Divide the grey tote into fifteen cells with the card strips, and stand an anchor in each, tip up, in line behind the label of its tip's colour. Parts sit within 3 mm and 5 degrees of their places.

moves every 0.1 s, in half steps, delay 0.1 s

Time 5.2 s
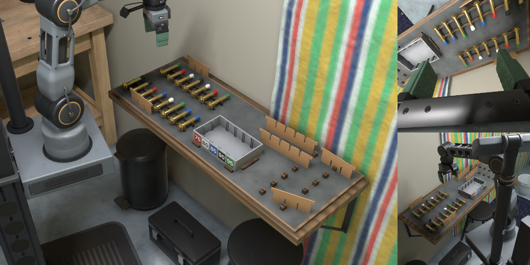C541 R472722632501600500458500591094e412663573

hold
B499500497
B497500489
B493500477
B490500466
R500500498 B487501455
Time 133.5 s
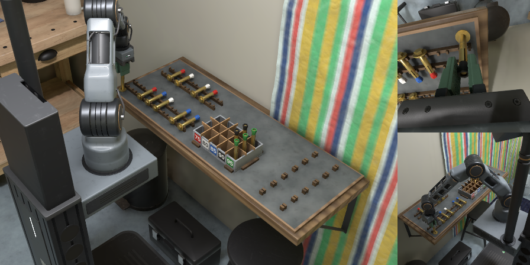C541 R434780667500600500434500575016e435680599

R493504495
hold
R500502500
hold
R502496500500500500504
R502464500
R505426497
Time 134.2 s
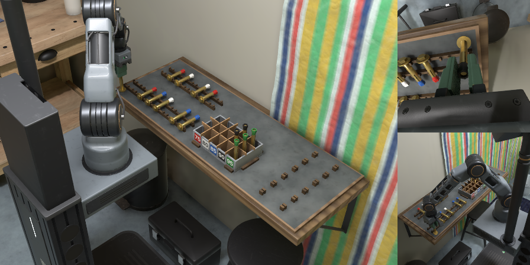C541 R433780666500600499434501575016e434679598

R524416478
R548430457
R565460438
R575482427
R580496424
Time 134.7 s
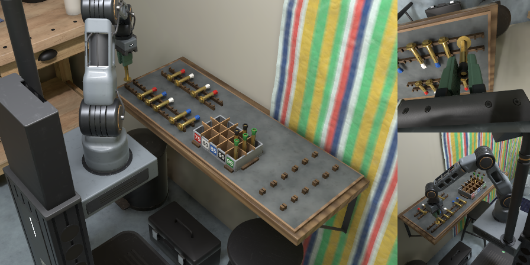C541 R444763655500600500434500575015e439669582

R580500424498500502500
R580500422
R580498422
R580498422
R580498424
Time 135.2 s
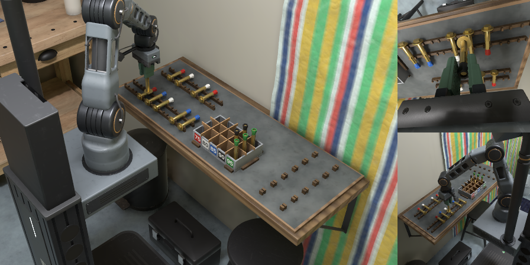C541 R465763634499600500434500575015e443665568

R582498424498500500500
R582500424
R582500424
R580498422
R580498424498500500500
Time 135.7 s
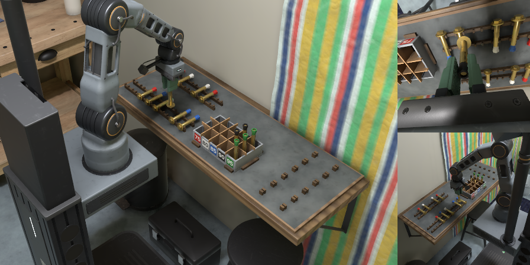C541 R485763616499600499434500575015e445664561

R582500423
R584500423
R582500423500500500500
R580500424
R582500424498500500500
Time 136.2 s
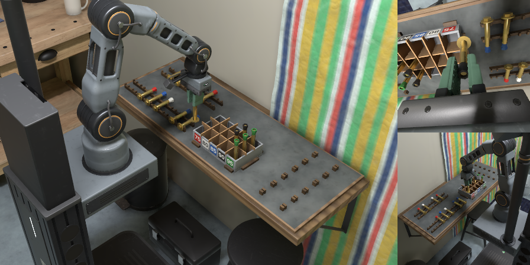C541 R507762595498600499434500575015e450664558

R582500421
R578500422
R569500426
R557500439
R535500463
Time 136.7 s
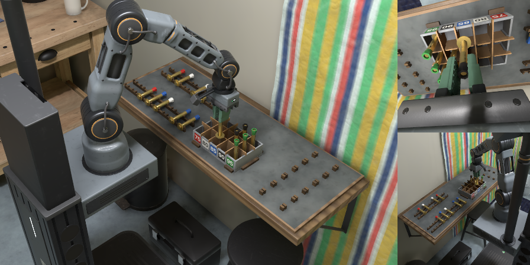C541 R527762574498600498434500575015e460666556

hold
hold
hold
R502520500
R502544502
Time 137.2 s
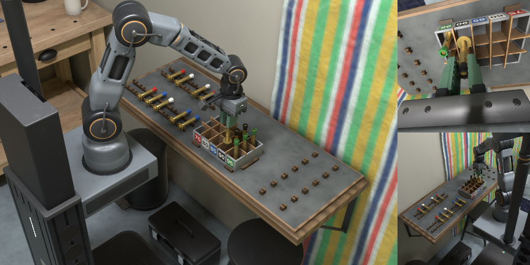C541 R531762569499600497434501575015e463667555

R500564502
R500570500
R500554500
R500534500
R498516500
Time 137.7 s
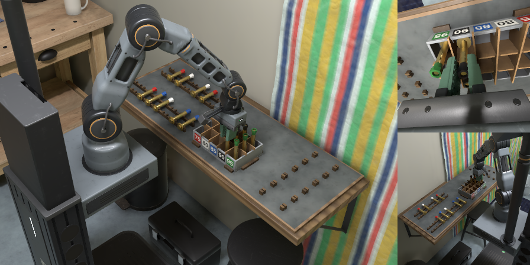C541 R532778570498600498434501575015e472672557

hold
hold
hold
R500500500500500500510
R500500500500500500508
hold
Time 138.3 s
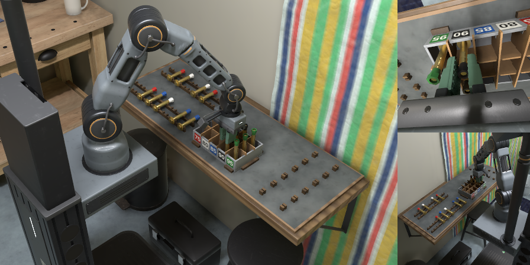C541 R532779569499600498434501575019e472672557

hold
R500480502
R499442504
R488436524
R468464559
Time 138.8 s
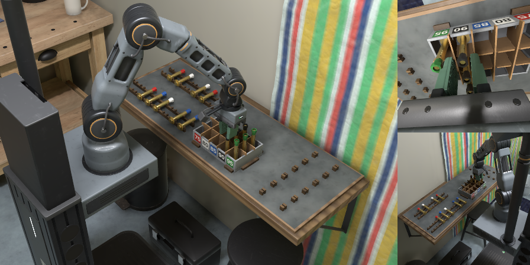C541 R530770572499600498434501575023e467669557

R455500586500500500503
R450522593502500498500
R450530593502500498506
R450534593
R452534593502500498504
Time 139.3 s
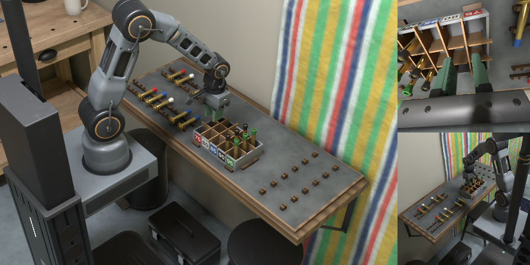C541 R517775596500600498434501575029e463669565

R450536593
R453534587
R458532578502500500500
R470524556
R485514526
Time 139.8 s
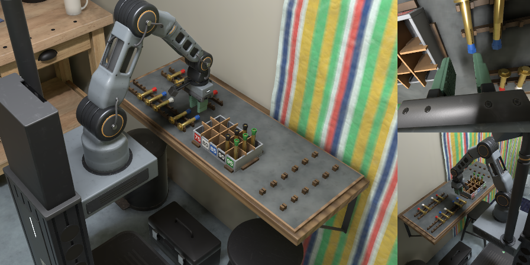C541 R506783617501600499434501575031e464673577

hold
R502500500
hold
R504518503500500500497
R511548506500500500496
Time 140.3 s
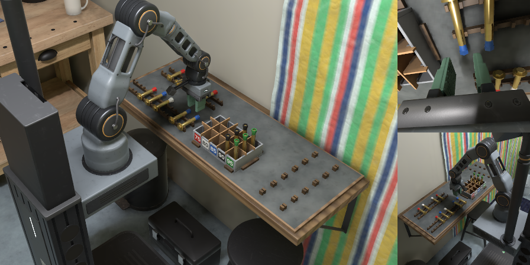C541 R506785618501600500434501575031e465674578

R513566508
R507568505
R502550500502500500497
R500522500
R500504500500500500497
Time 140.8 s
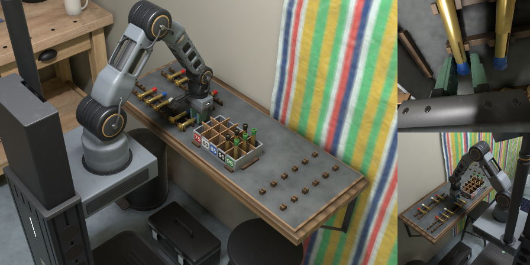C541 R508799620500600500434500575023e472681585

hold
R500500500500500500497
hold
R500498500500500500497
hold
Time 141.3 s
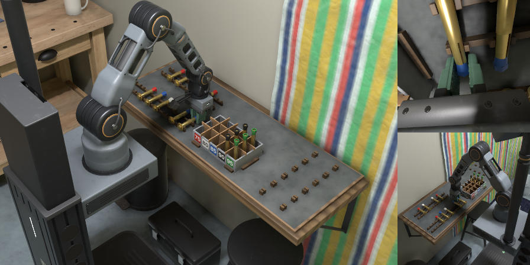C541 R508799620500600500434500575015e472681585

hold
hold
R498490498
R496474497
R486454487
R472436475
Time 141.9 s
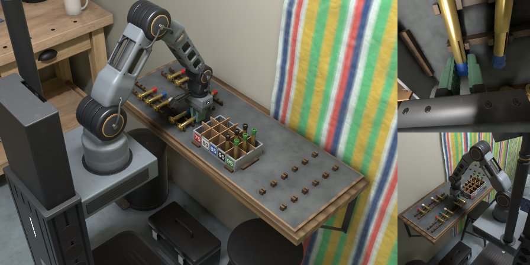C541 R507796619500600500434500575016e471680584

R456436460
R444448450
R442468450
R445488452
R457498464
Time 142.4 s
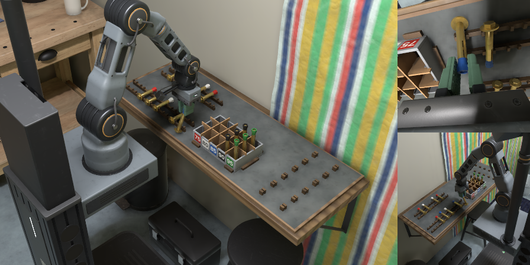C541 R494782607500600500434500575016e454667568

R475504480
R489504490
hold
hold
hold
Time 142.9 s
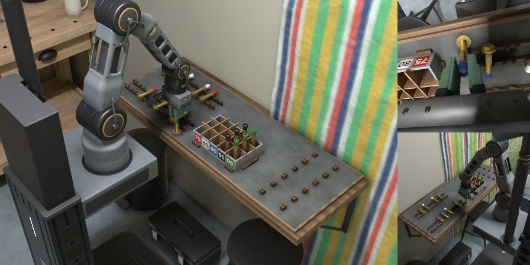C541 R489782603500600500434500575016e452666566

R502462500500500500494
R510426500
R539420498500500500494
R573438500
R599462500
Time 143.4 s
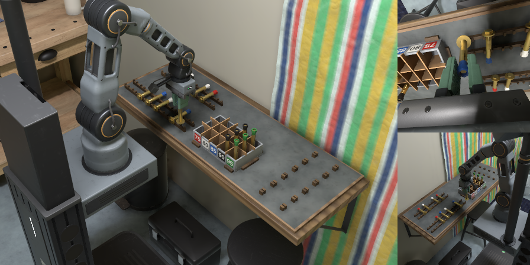C541 R497767603500600500434500575016e448664560

R608482496
R612492495
R610494494498500498500
R607496479
R599496464
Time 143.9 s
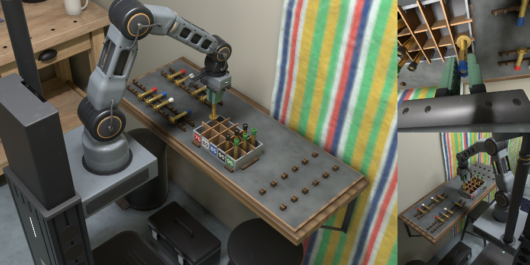C541 R527763600500600499434501575015e464670565

R582498449
R562500446
R534500465
hold
hold
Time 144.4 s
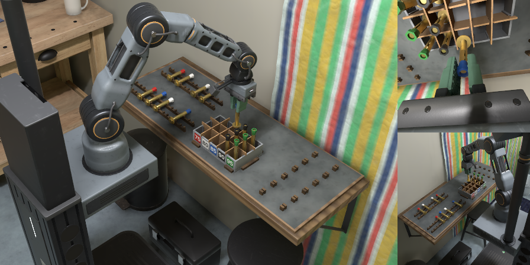C541 R541763590500600499434501575015e472673564

hold
R500520500
R500544500
R500564500
R500568500
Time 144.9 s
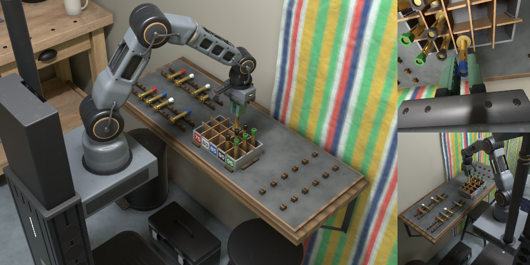C541 R540771590500600499434501575015e475675565

R498556500
R498534500
R498514500
R500504500
hold
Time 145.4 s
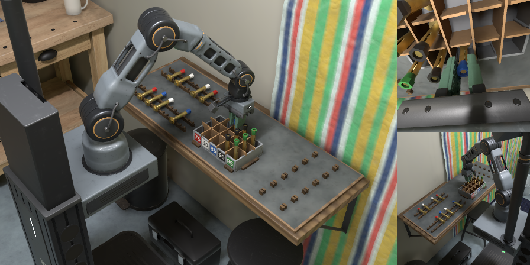C541 R540780590500600499434501575015e479678567

hold
R500502500500500500510
R500502500500500500508
hold
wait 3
R500478500
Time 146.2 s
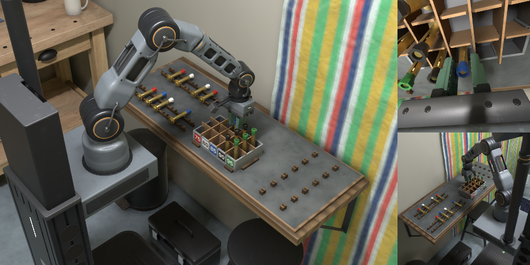C541 R540780590500600499434501575023e479678567

R497440504
R479434519
R448464546
R426498565500500502503
R417518569
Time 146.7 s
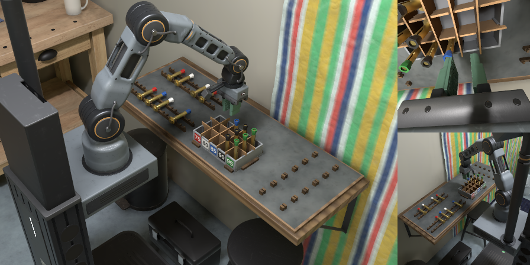C541 R530770599500600499434501575023e470672567

R419528570502500500506
R419532570
R417534569502500500506
R417534569
R422532566
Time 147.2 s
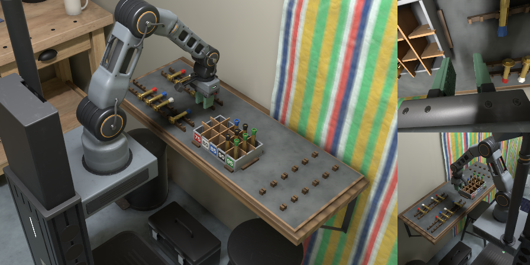C541 R510778616500600500434500575031e464672573

R433530560
R453524541
R479512519
hold
hold
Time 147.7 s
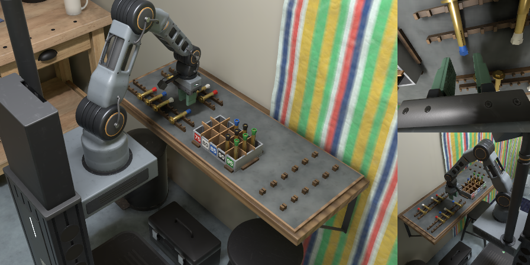C541 R498784627500600500434500575031e461674581

hold
R507532505500500500497
R513562508500500500496
R511572508
R504562503
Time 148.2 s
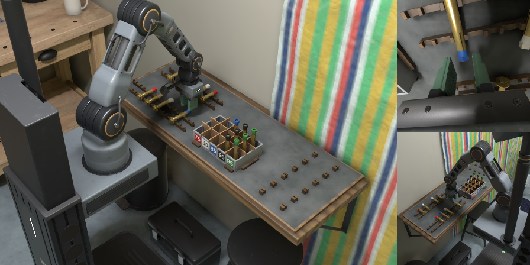C541 R500792628500600500434500575026e464677585

R500536498500500500497
hold
R500500500500500498497
hold
R500500502500500500497
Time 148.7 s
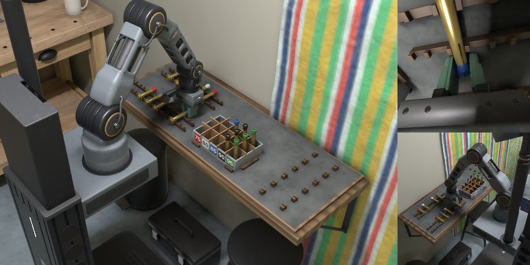C541 R500799629500600500434500575021e468682589

hold
R500500500500500500497
hold
hold
R500496498
R498482498
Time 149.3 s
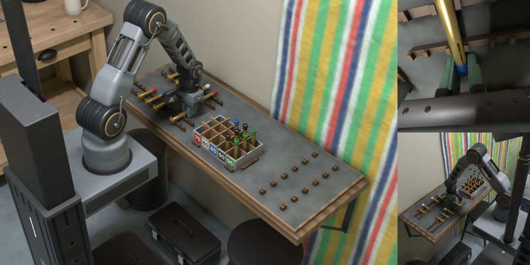C541 R500799629500600500434500575016e468682589

R493464493
R479444482
R463432467
R449440455
R442458448
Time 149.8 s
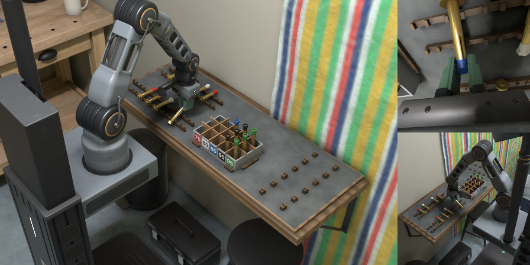C541 R495788625500600500434500575016e461674581

R444480450
R450494457
R468502472
R484504485
R493502495
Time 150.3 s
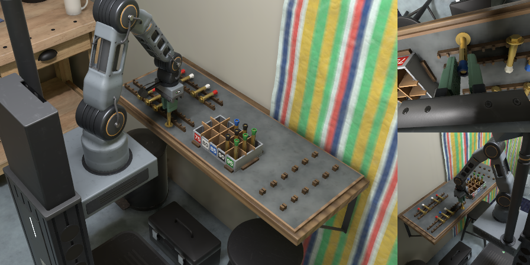C541 R481782613500600500434500575016e450666570

R498502498
hold
hold
R500466500500500500494
R504430499
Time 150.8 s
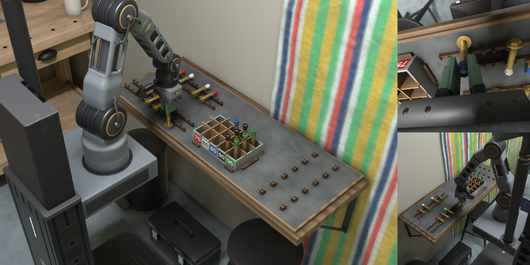C541 R481781612500600500434500575016e449666567

R524420490500500500494
R550430482
R574454472
R587480464498500502500
R593494463
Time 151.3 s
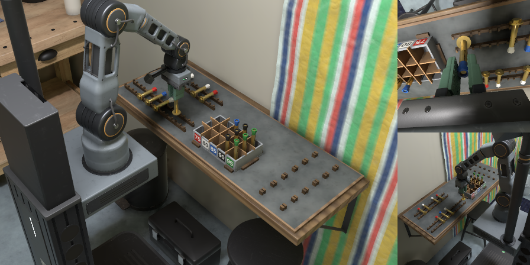C541 R491765608500600500434500575015e445663559

R595498463
R596498459
R594498457498500500500
R591498450
R585500443
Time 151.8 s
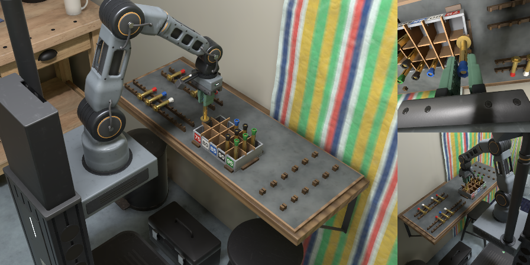C541 R518763596498600499434500575015e460667562

R571500441
R556500445
R530500467
hold
hold
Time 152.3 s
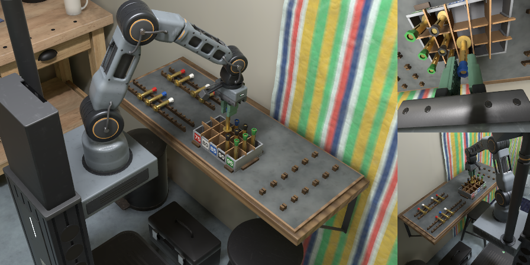C541 R533763584499600498434500575015e466669560

hold
R502522500500502498500
R500546500
R500562500
R500568500
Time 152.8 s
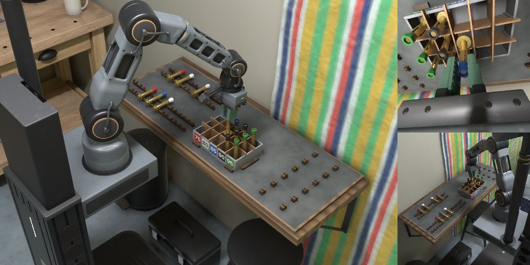C541 R533768584500600498435501576015e468670561

R500556500
R500536500
R498514500
R498504500
R500500500
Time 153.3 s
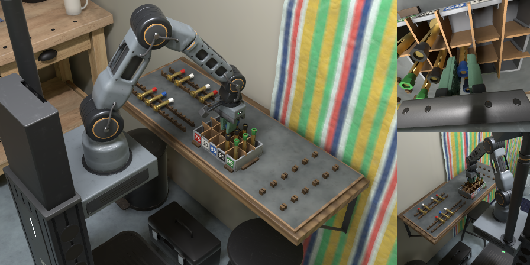C541 R533780584500600498435501576015e474674563

hold
R500500500502500500510
R500500500502500500508
hold
hold
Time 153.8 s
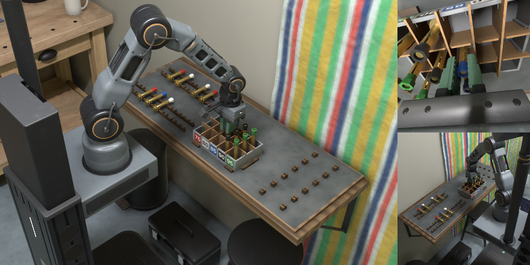C541 R533780584500600499435500576019e474674563

hold
hold
R500494500
R500462502
R492432509
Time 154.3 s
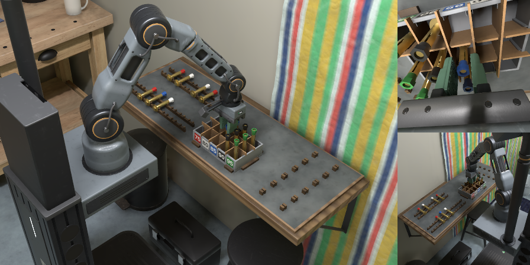C541 R533777584500600499435500576023e472673562

R470440535
R447468564
R436496580
R431512584
R429520583500500500500
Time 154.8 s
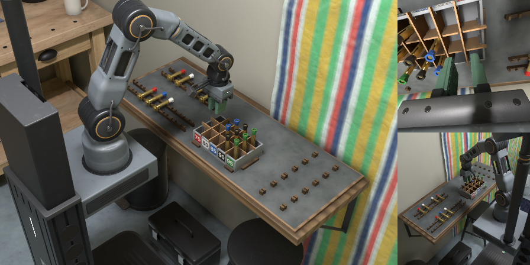C541 R519770600500600499435501576023e462669566

R429520583500500498504
R429520583
R431520584502500500506
R431520584
R431518586
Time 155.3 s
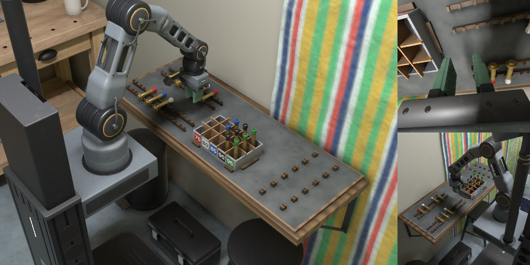C541 R502774621501600499435501576029e459670573

R431520586
R429520583
R431520584
R432522582
R439526573
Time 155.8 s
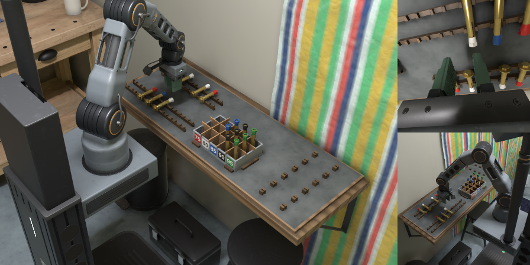C541 R481780646501600499435501576029e454675588

R449526562
R471516538
R490506512
hold
hold
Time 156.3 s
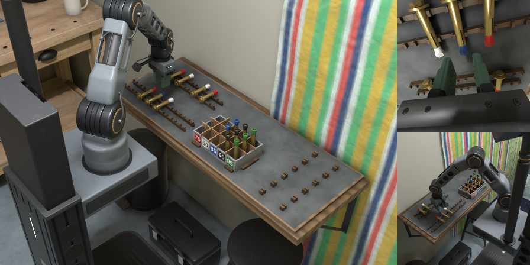C541 R474783654500600500435501576029e452679594

R509532506500498500497
R515564509500498500496
R511574508
R504562503
R500536500502500500497
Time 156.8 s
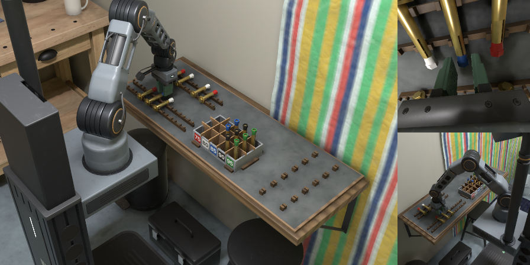C541 R476797656500600499434501575025e455686602

R502512500
hold
R500498500500500500497
hold
R500500500500500500497
